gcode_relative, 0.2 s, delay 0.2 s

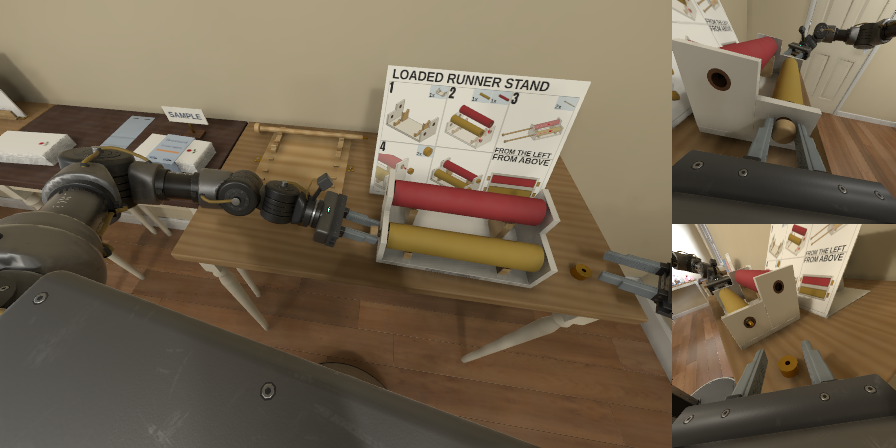R 515 -426 51, 34 89 -29, 93 -36 0, 48. L 450 47 54, 13 -96 -26, -99 -13 0, 30. Base. Camera 119 22 525, 56 18 -81, 31 -95 0

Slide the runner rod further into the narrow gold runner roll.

T2 G91 G1 X0.2 Y-1.9 Z0.0 A0.0 B0.0 C0.0 S0.0
